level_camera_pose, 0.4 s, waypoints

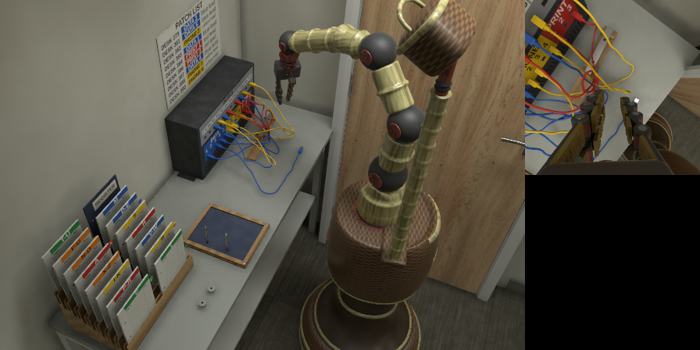R 83 1249 1690, -5 98 18, 97 1 23, 24. Camera 2308, 0 71 71, 100 0 0
R521812672495598518597501523024

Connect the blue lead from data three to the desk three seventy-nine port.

R535822661505598520597500478024
